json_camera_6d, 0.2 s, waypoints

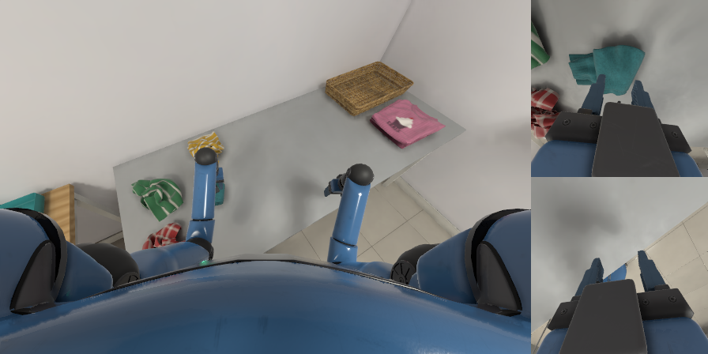R 302 70 776, 0 34 94, 100 0 0, 60. L -236 45 826, -11 51 85, 98 -11 19, 46. Base. Head 0 60. Camera 1626, 0 -50 -87
{"right": {"position": [0.302, 0.070, 0.776], "rotation": [0.005, -0.941, 0.340, 1.000, 0.003, -0.005], "gripper": 0.060}, "left": {"position": [-0.236, 0.045, 0.826], "rotation": [-0.189, -0.852, 0.488, 0.976, -0.110, 0.188], "gripper": 0.046}, "base": [0.000, 0.000, 0.000], "head": [0.002, 1.048]}

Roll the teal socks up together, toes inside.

{"right": {"position": [0.302, 0.070, 0.776], "rotation": [0.005, -0.941, 0.340, 1.000, 0.003, -0.005], "gripper": 0.060}, "left": {"position": [-0.229, 0.044, 0.827], "rotation": [-0.173, -0.854, 0.491, 0.971, -0.065, 0.229], "gripper": 0.046}, "base": [0.000, 0.000, 0.000], "head": [0.003, 1.048]}
